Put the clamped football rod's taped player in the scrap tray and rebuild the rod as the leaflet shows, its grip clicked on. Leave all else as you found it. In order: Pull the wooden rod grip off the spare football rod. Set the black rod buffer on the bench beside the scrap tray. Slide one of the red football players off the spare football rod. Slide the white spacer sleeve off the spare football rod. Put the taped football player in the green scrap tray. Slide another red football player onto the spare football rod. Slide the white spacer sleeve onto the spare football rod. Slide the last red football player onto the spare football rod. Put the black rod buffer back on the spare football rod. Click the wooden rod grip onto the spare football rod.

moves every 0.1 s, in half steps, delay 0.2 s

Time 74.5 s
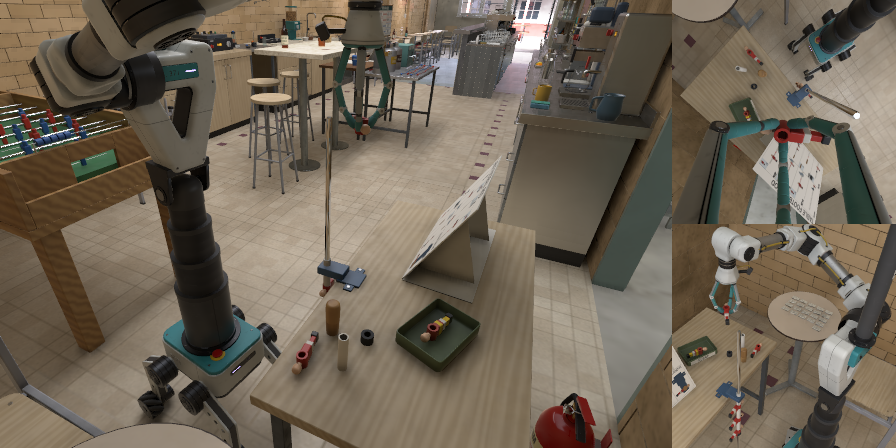C530 R512555442501600500516500599019t500485697i510506697m482509699e444503383

R434480605500576500500
R438500597500564500500
R449512581500552500500
R463524555502536500500
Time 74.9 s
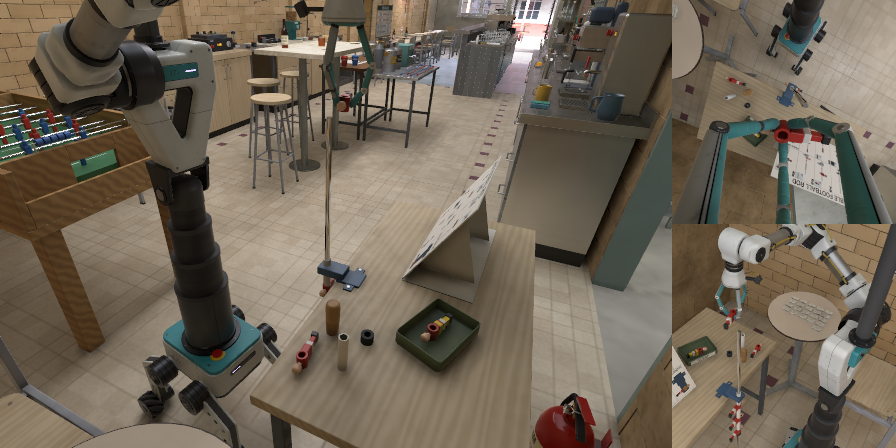C530 R503548457500600499555500583019t500485697i510506697m482509699e442491389

R477528536502522500500t499509498i490502498m521484490
R488522520
hold
R498504506
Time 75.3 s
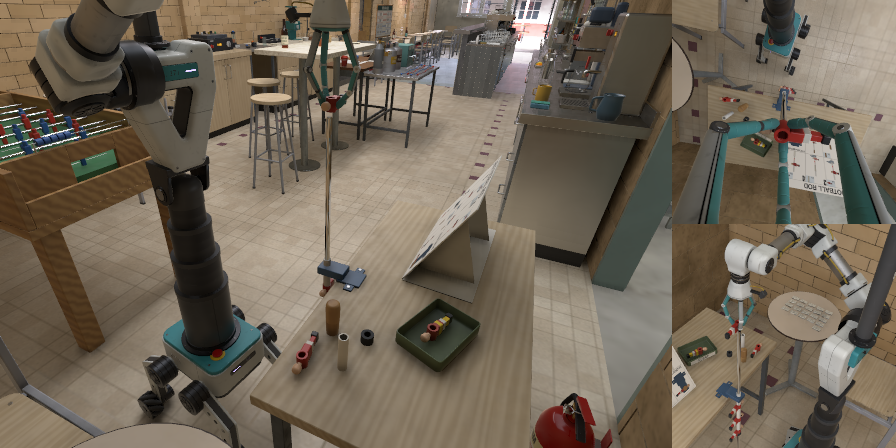C530 R497552465500600499571500571019t500485698i510506698m482509699e442487393

hold
hold
hold
R500500502
R498504502500498500500
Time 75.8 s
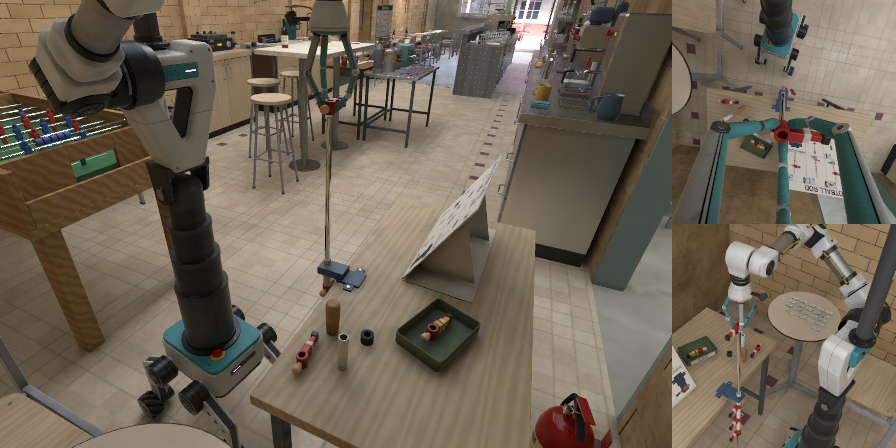C530 R497553466500600500571500570019t500485698i510507698m481509699e442488393

R498508502
R498510504
R500512504
R500514504t499509497i490502498m522485490
R500514504
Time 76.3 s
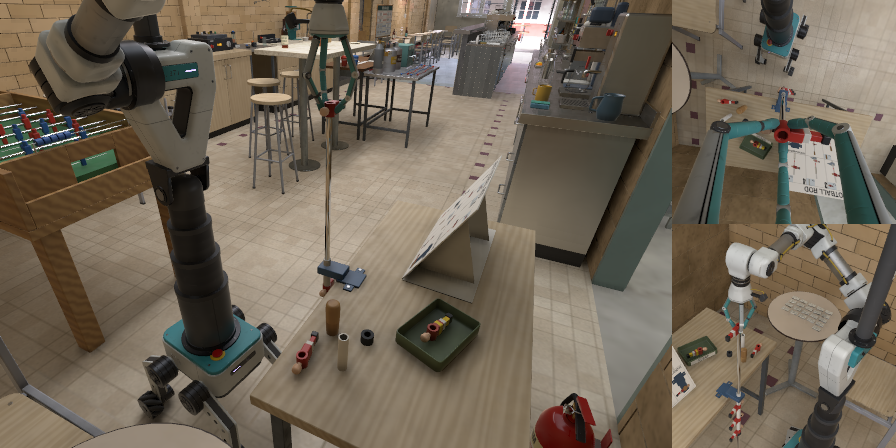C530 R497554466500600500571500571019t500485698i510507698m481509699e443488392

R500514502
R500510504
hold
hold
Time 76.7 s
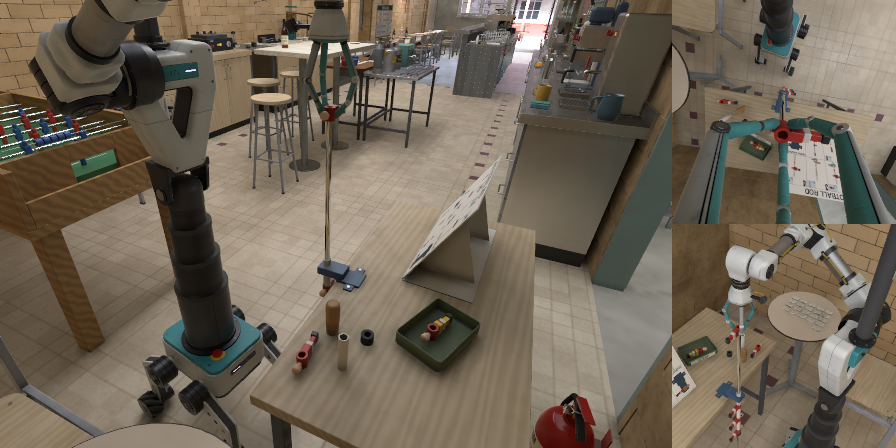C530 R497557466500600500571500571019t500485698i510507698m482509699e443489392

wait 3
R500500506
hold
hold
R498520504502500500500
R498542504506500498500e498522476
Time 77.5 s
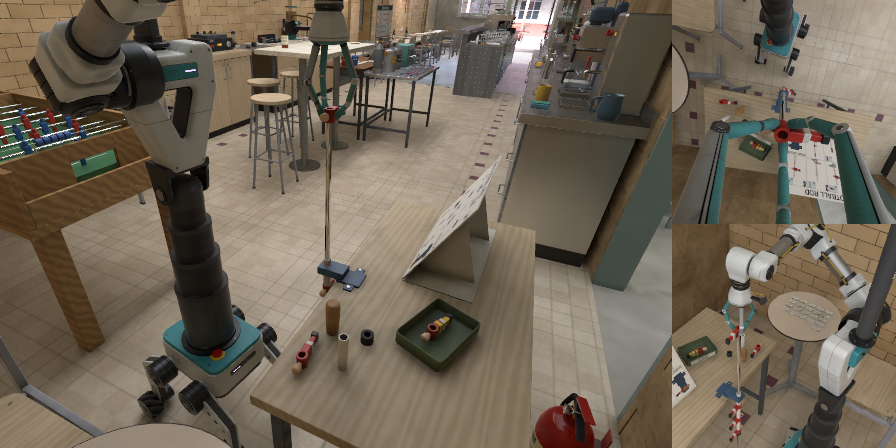C530 R497557466500600500571500571019t500485698i510506698m481509699e443490392

R498570500518502494500e491546446
R498588496530504492500e477566418
R496600492540506491500e468590397
R496606492544508489500t499510497m523487490
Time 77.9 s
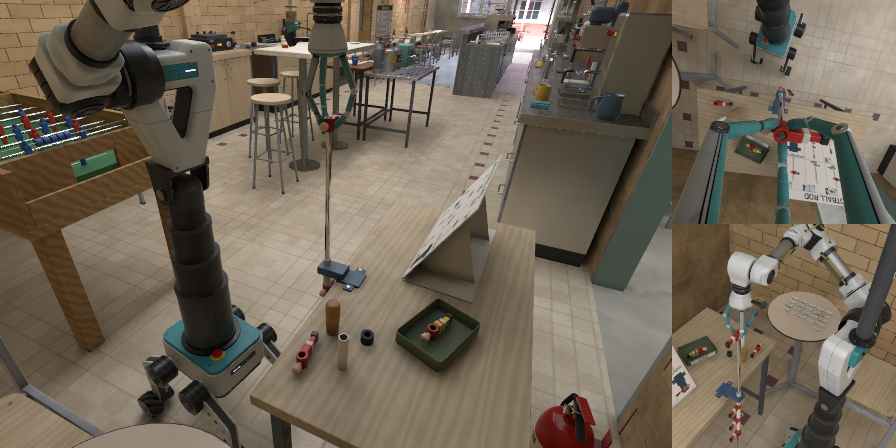C530 R497564466502600505571495570019t500485698i510506698m481508699e443492389

R496614494542508489500
R496620496536506491500t499509497
R498632500524504494500
R500638502e495598466
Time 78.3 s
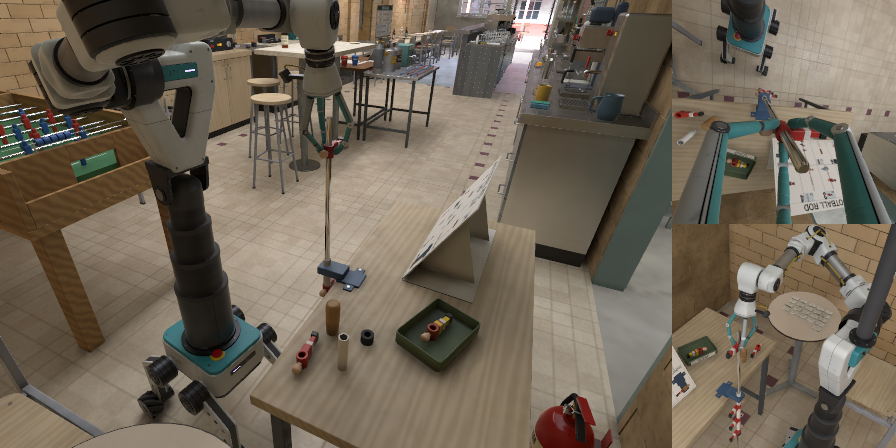C530 R496581465508596526573476564019t500486697i511507699m482510698e438507374

R500642504506500498500t499508498i489502496e504584480
R500644504
R498646504
R500646504
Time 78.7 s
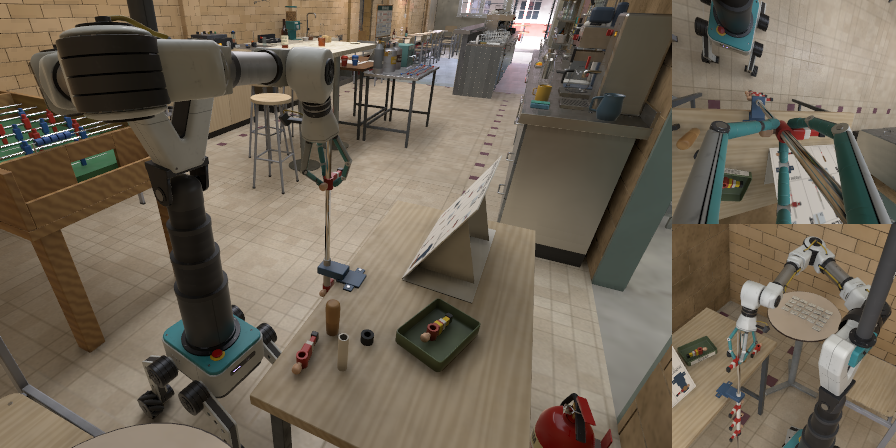C530 R497602465510594534573470561019t500486697i511506699m482510698e437522367

R500648504
R500646504e506588504
R500642504
R500634504
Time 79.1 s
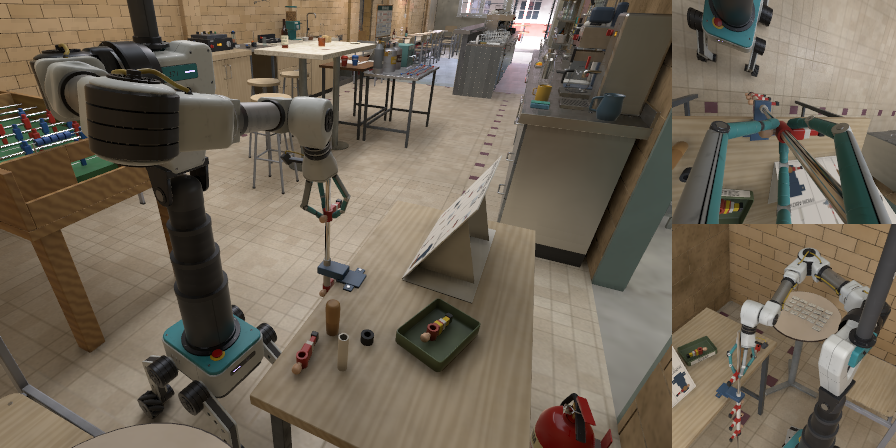C530 R496625465510594534573470561019t500486697i511506698m482510698e439536367

R500612504
R500590504
R500566504
R500552504t499506498i492501497m516488493
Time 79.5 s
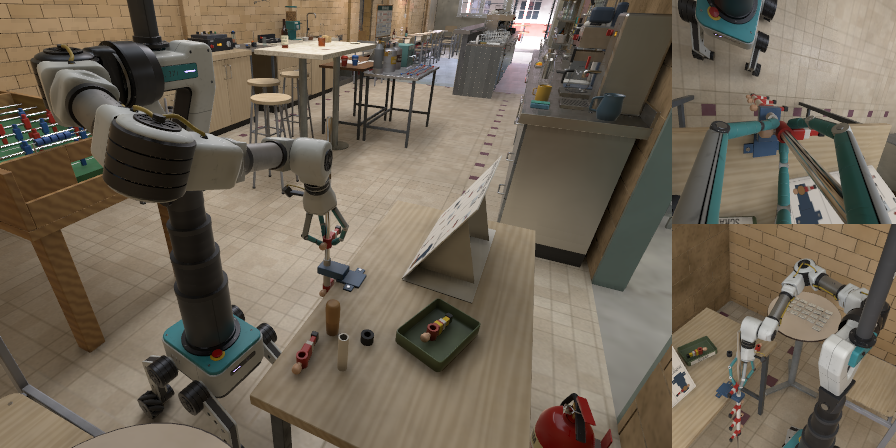C530 R496645465510594534573470561019t500486697i511506698m482510698e440549369

R500534504t500502499i497501499m506496498
Rt500499500i501500500m500501500
Rt500499500i502501500m500501500
Rt500498500i502502500m499501500
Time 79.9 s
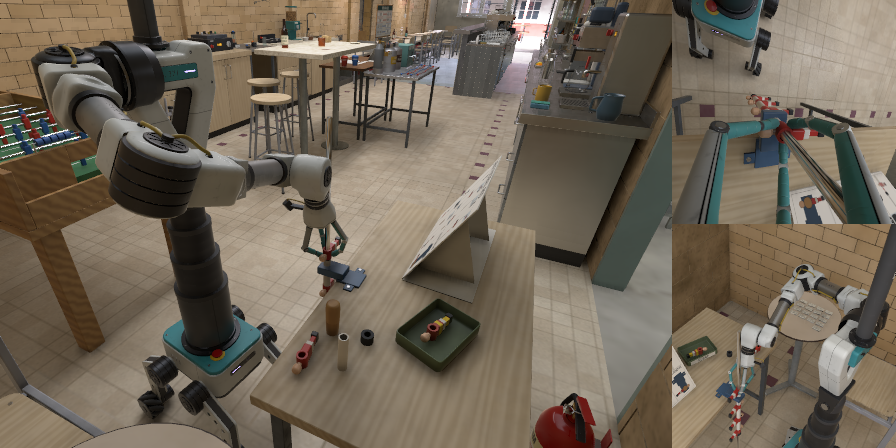C530 R496653466510594534573470561020t500485697i511506698m481510698e440555370

Rt500498500i502502500m499501500
Rt500494500i506504500m495503500
Rt500489502i510506501m494504501
Rt500491502i510506501
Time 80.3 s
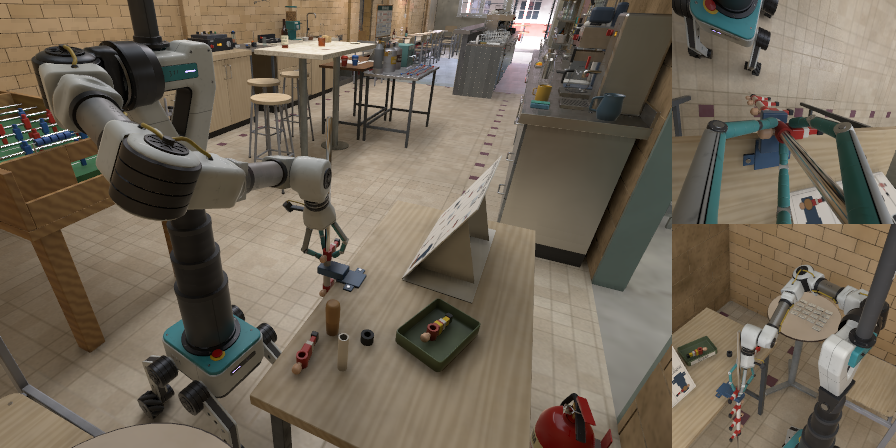C530 R496653466510593534573470561026t500482697i513508698m479512698e440556370

Rm499501501
Rm502499500
Rt500499500m502499500
hold
hold
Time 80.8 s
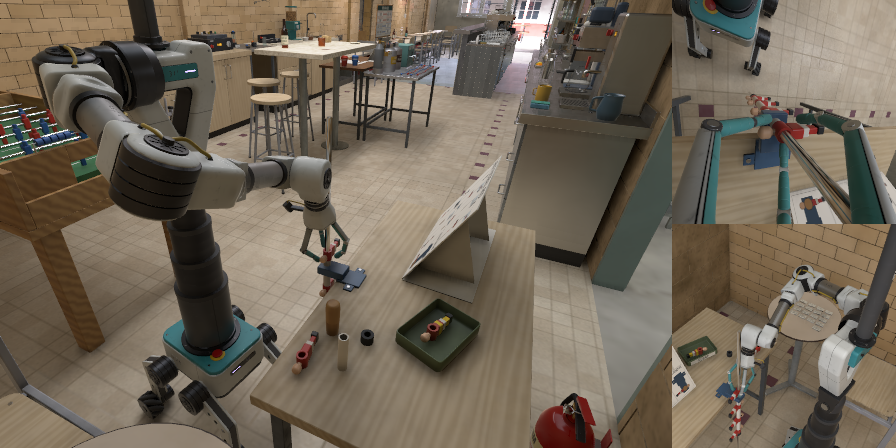C530 R496653466510593534573470561044t500472699i524514699m475514699e440556370

hold
hold
R500498500
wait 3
R498490504502514506500
R498480506502524510500
R494460502502522508500e494476490
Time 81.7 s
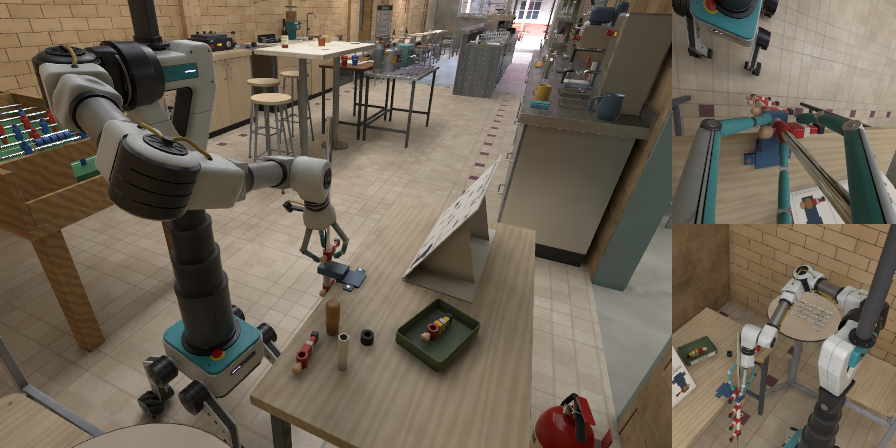C530 R496653465510593534573470561044t500472699i524514699m475514699e440556369

R488442496
R472438478500500500500
R455446457498492498500
R439456433498486496500
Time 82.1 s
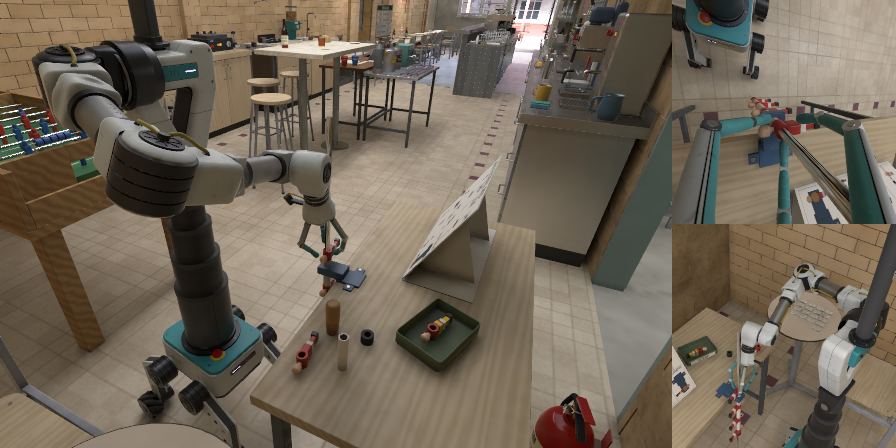C530 R496648465510593534580472553044t500472699i524514699m475514699e439553368

R431460415496484496500
R450470399492486498500
R478478388488488500500e433448455
R510488378484492502500
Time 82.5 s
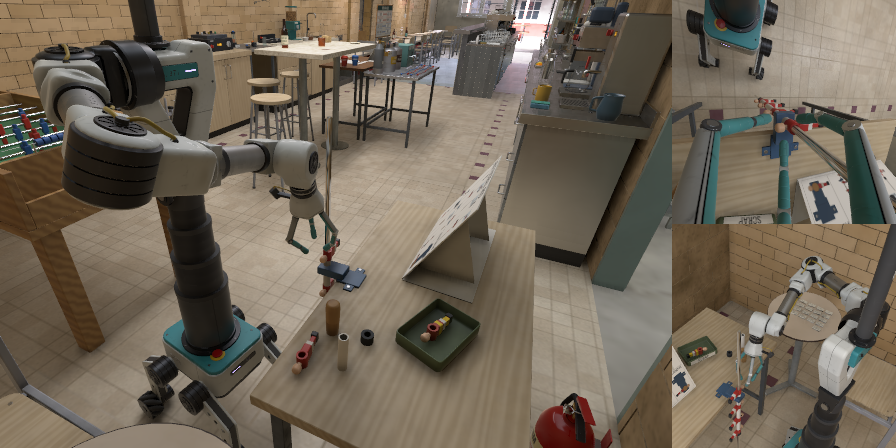C530 R488641456510593534576471557044t500472699i524514699m475514699e430547360

R534494373480494504500
R548500369478496506500
R554502367478496508500
R556502365478496508500
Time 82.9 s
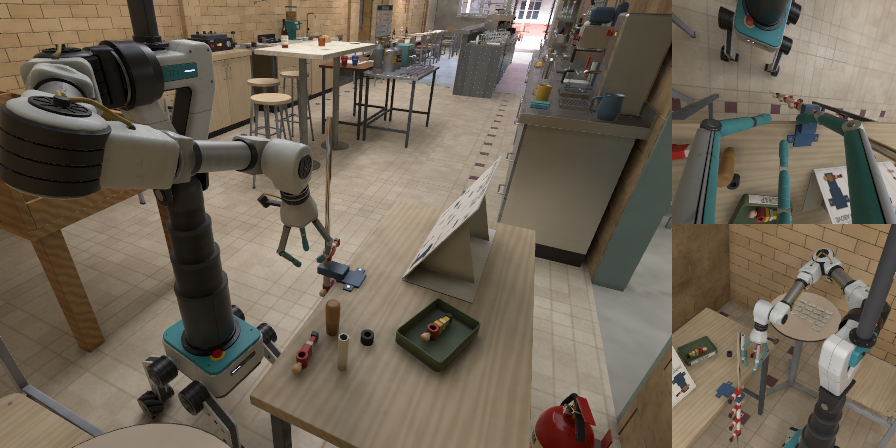C530 R487638437509596528573475563044t500472699i524514699m475514699e421540354

R556502365478498506500e510478506
R556502365478498506500
R554502367476498506500
R552502369478498506500
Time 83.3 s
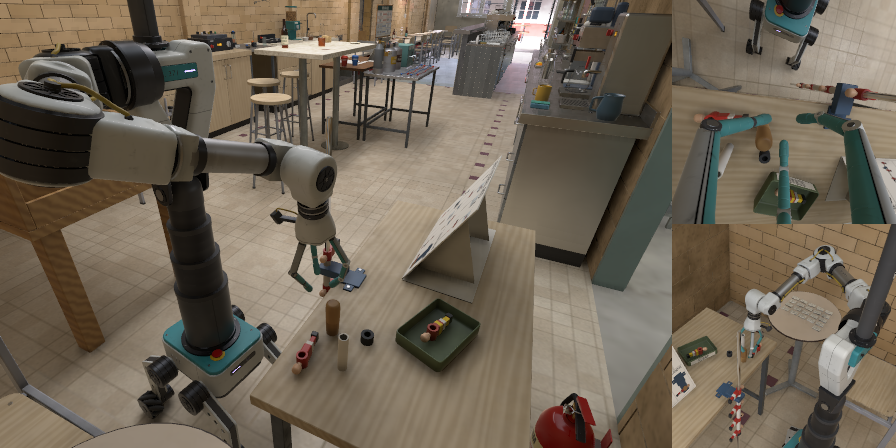C530 R495639415504598517573485567044t500472699i524514699m475514699e421536354

R550500377478498506500
R542500399482498504500e520494512
R531500427486498502500
R519498456
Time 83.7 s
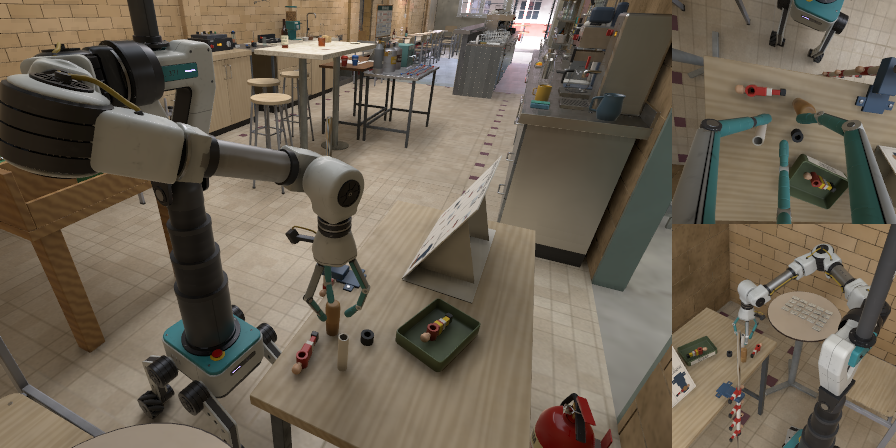C530 R503640393501600506572495569044t500472699i524514699m475514699e423535356

hold
hold
R500498500498500500500
hold
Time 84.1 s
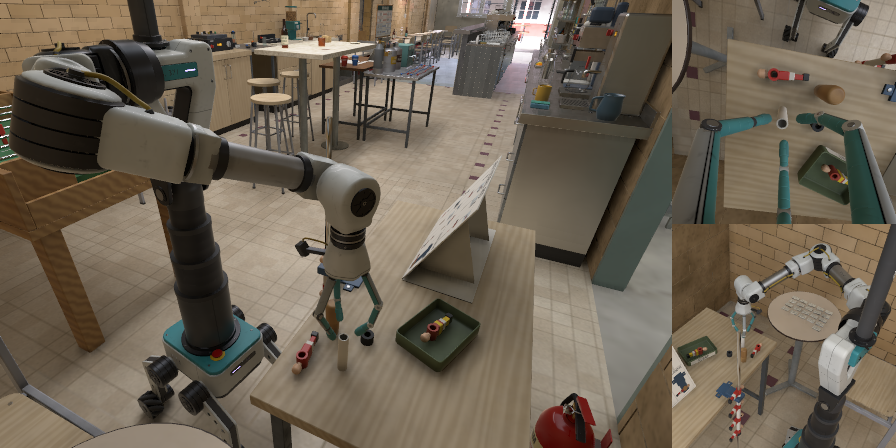C530 R507641383500600501572499570044t500472699i524514699m475514699e425534357

R500498502
R500500502
R500518502
R500538504
R498560504
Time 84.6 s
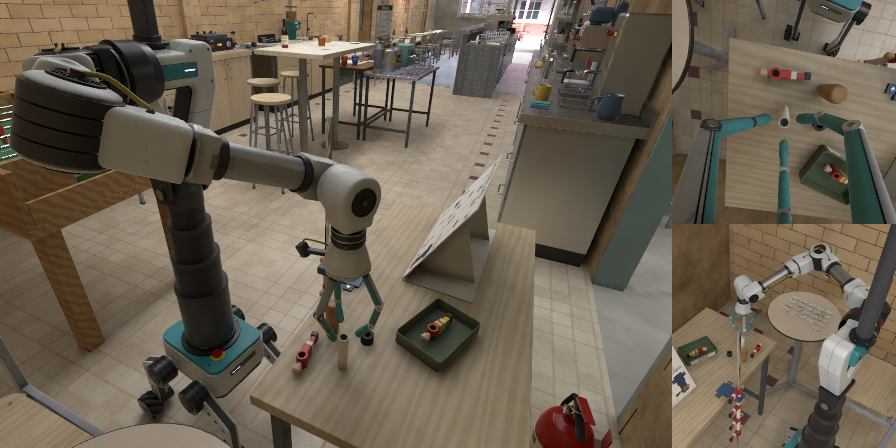C530 R507641383500600500572500570044t500472699i524514699m475514699e426534357

R498572504
R498578502
R498578502e514544510
R500570502
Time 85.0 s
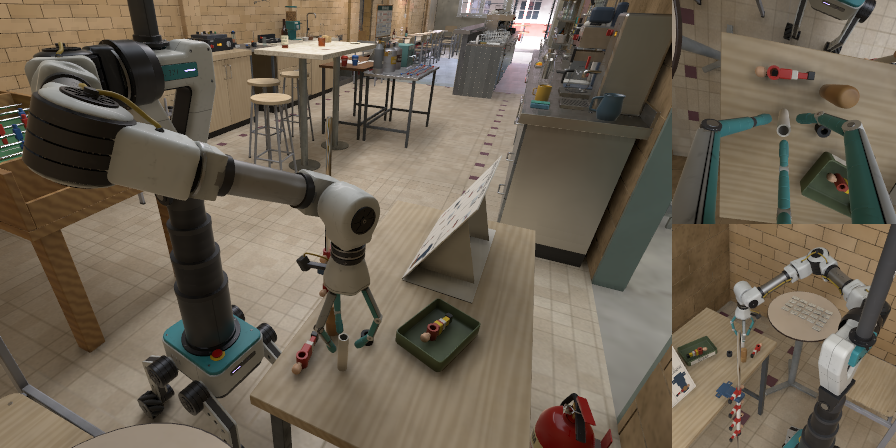C530 R507650383500600500572500570044t500472699i524514699m475514699e427539358

R500556502
R500536502
hold
hold
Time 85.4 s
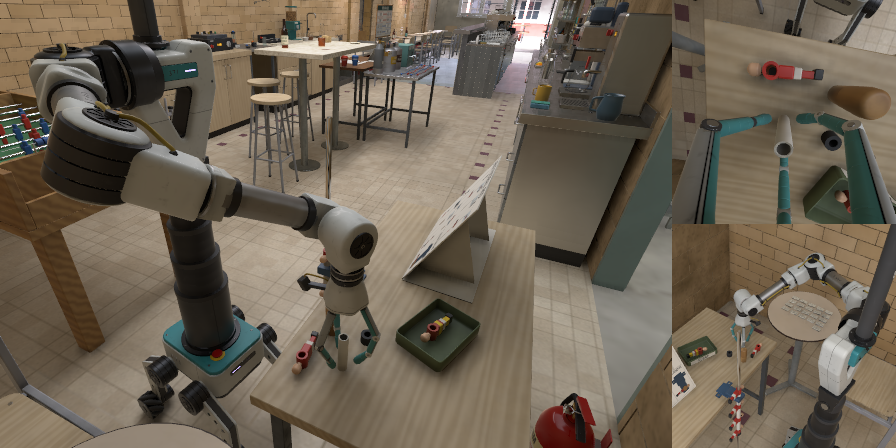C530 R507661383500600500572500570044t500472699i524514699m475514699e429545359

Rt500502500i498499500m502499500
Rt500508500i494496500m507496500
Rt500512500i490494500m510494500
Rt500512500i490494500m510494500
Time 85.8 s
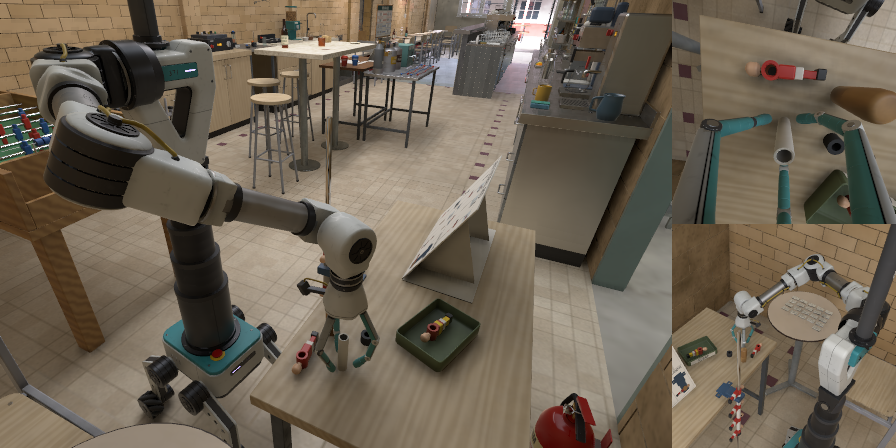C530 R507663383500600500572500570042t500473699i523514699m476514699e429546360

Rt500510500i491495500m509495500
Rt500504498i495497498m506497498
Rt500509496i488493495m513493495
Rt500515494i481489491m520489491
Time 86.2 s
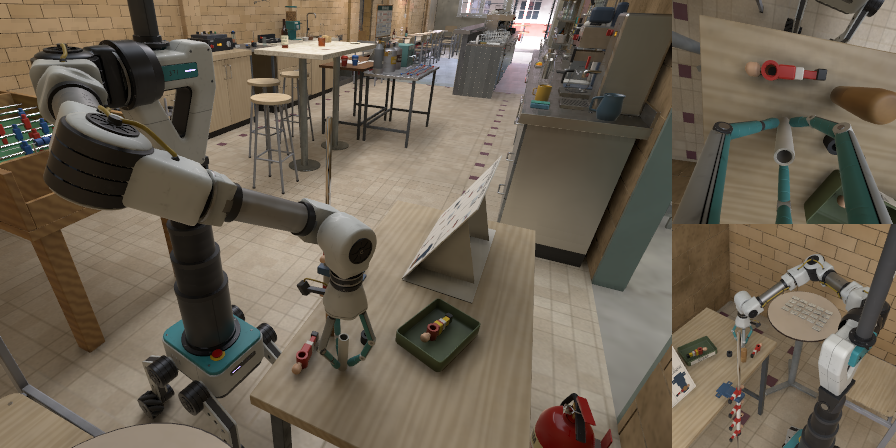C530 R507663383500600500572500570018t500486700i513508700m486508700e429546360

Ri480489492
hold
Rm520489492
hold
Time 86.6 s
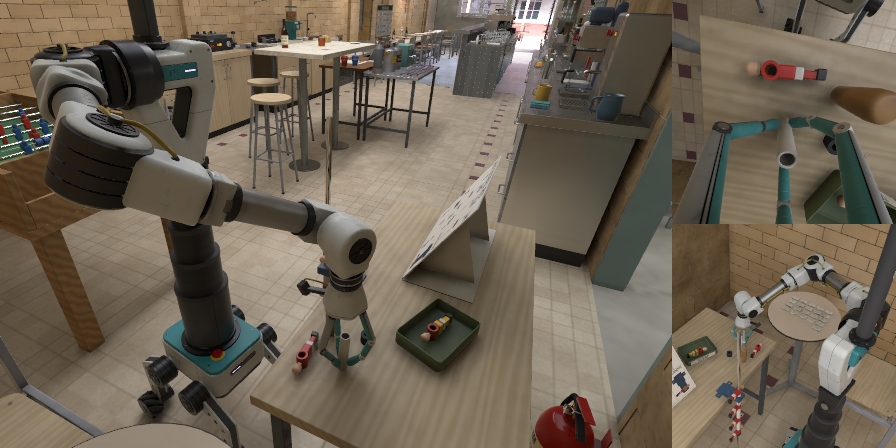C530 R507663383500600500572500570015t500488698i513507698m487507699e429546360

Rm520489491
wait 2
R500476504
R500450504
R500414502
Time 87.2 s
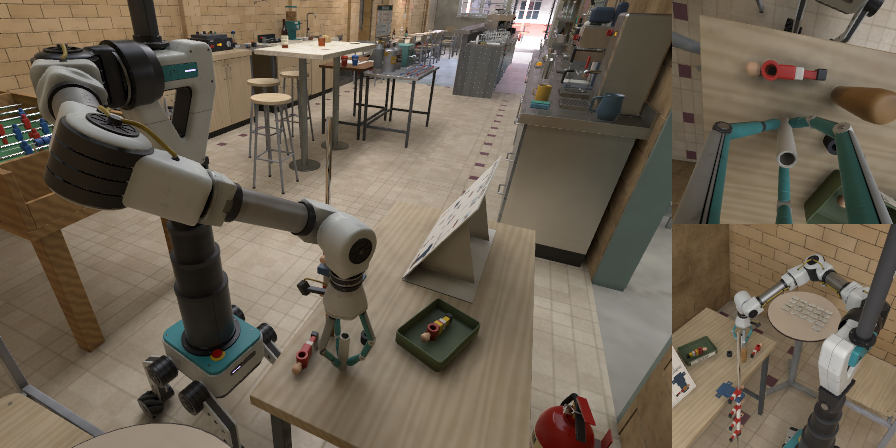C530 R507663383500600500572500570015t500487698i513507698m488507699e429546360

R498388504e486440488
R498370510e482430488
R498362518e484426492
R495360532e486426496
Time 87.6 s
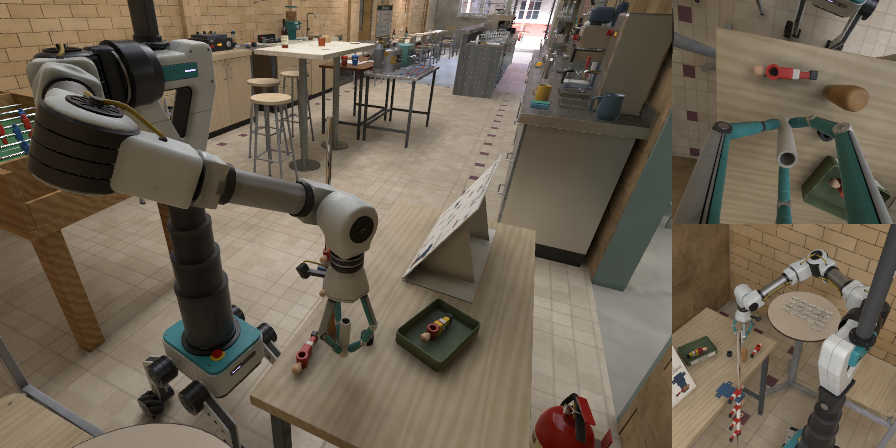C530 R507650383500600500572500570015t500487698i513507698m488507699e427541358

R495362548e490426504
R493366560e498430508
R491368566e496430510
R489370570e504432516
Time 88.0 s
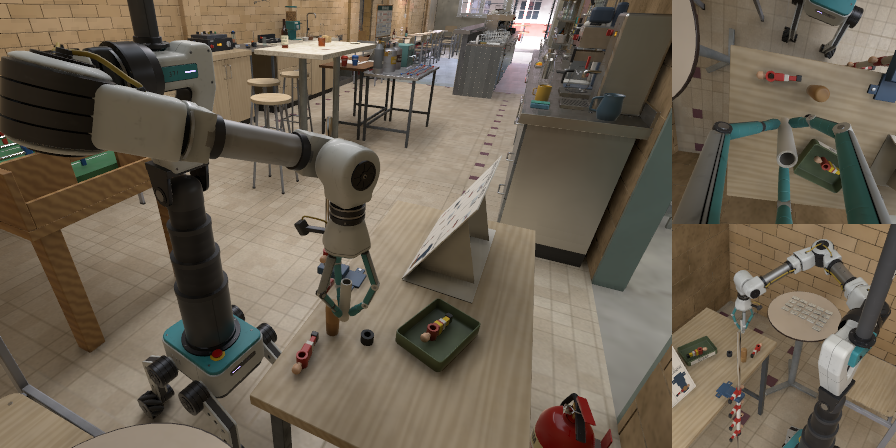C530 R507629387501600500572500570015t500487698i513507698m488507699e425529357

R489372572t500512496i480490492e504434518
R491372572e504436520
R491372572500500502500e504432524
R491370572
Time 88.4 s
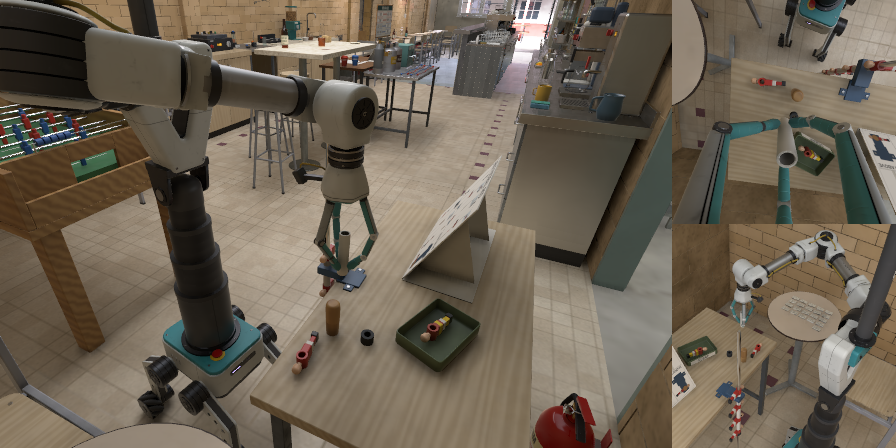C530 R506609398501600500572500570015t500487698i512507698m488507699e424518359

R491370574
R491372574
R491372572e505436534
R491372572m521490491e505434538
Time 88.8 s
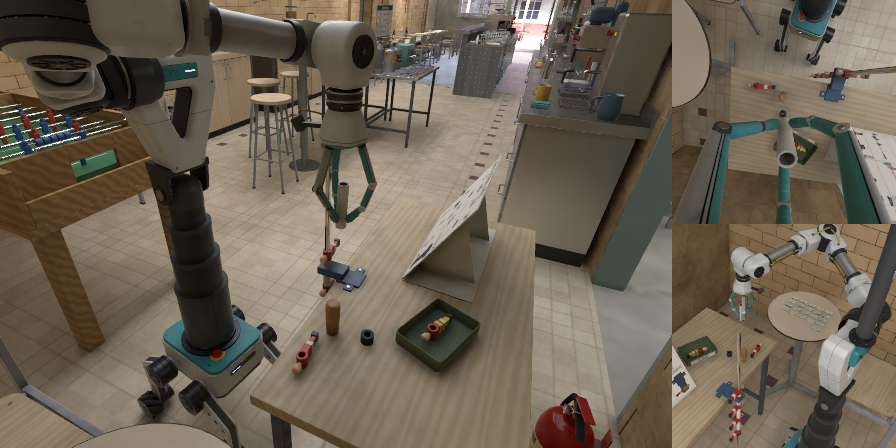C530 R504589409500600500572500570015t500487698i512507698m488507699e425507363

R491372572e505434542
R489374578e509438546
R489380582e509440550
R486390594e515442556
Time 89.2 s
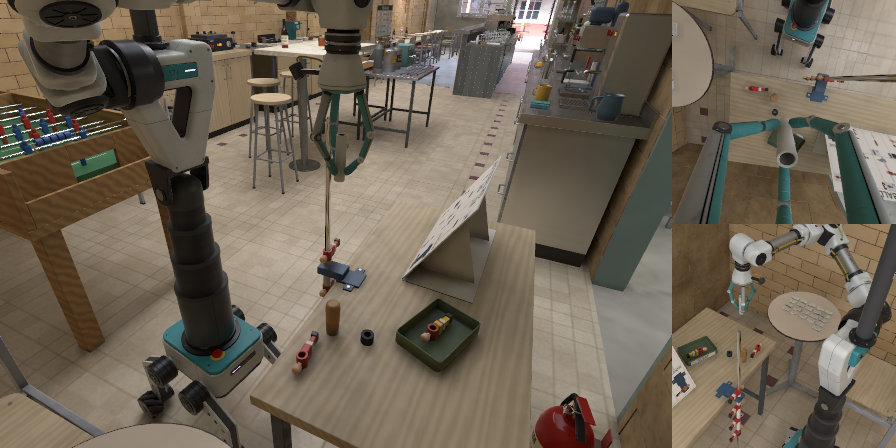C530 R503569419500600500572500570015t500487698i512507698m488507699e426496369

R486402608e519446560
R484422622e525450566
R484442632e529456570
R482466636e533464571
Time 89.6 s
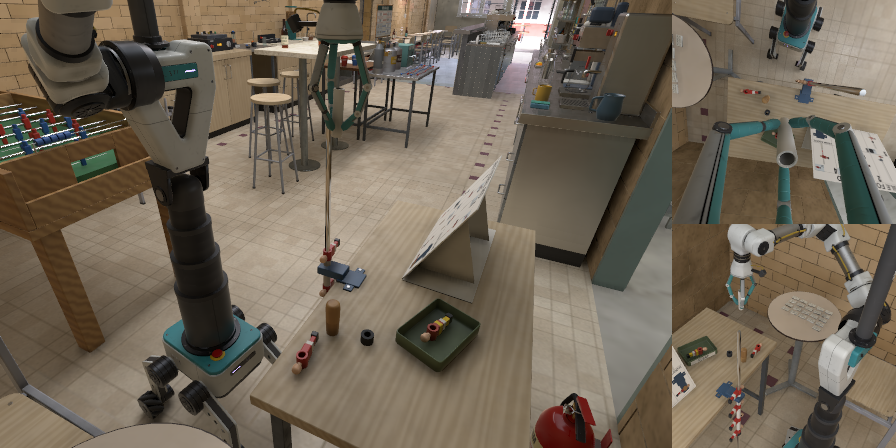C530 R501552434500600500572500570015t500487698i512507698m488507699e428486378

R484482632e533472569
R484500616e531482559
R486512596e527490546
R491524568e522500528
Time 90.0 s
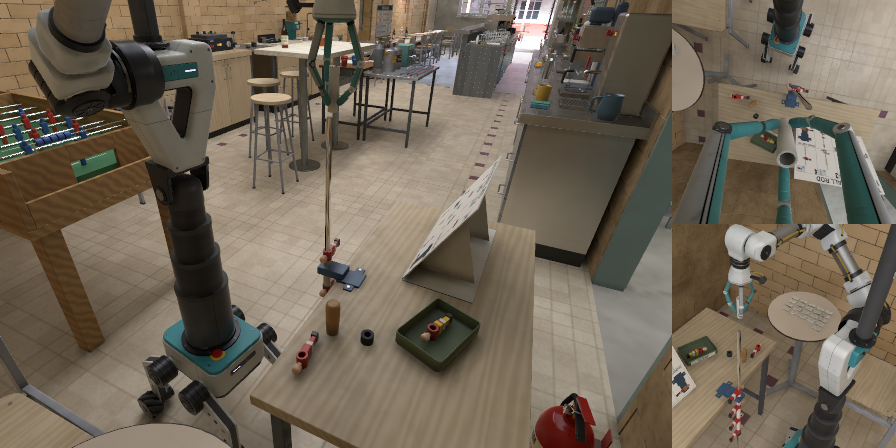C530 R499547454500600499572501570015t500487698i512507698m488507699e433480389

R493528542e516506514
R498522520e508506504
R498514510e504506498
hold
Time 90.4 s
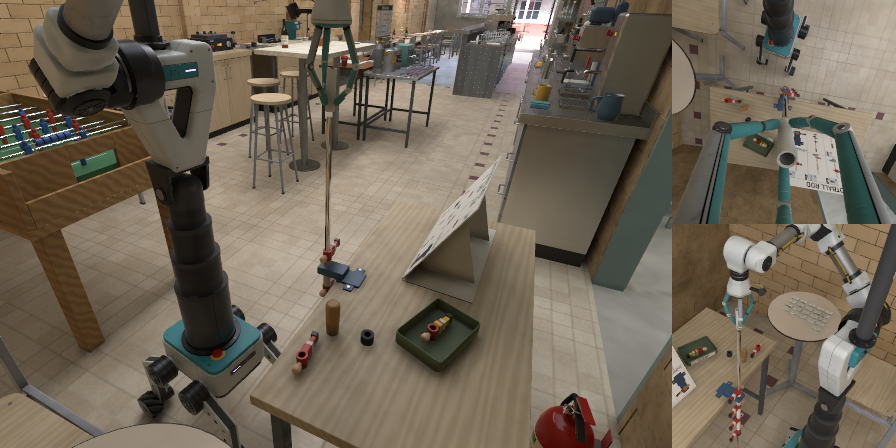C530 R498550464500600499572501570015t500487698i512507698m488507699e437478396

Ri479491491m521491491
hold
hold
hold
R500502504
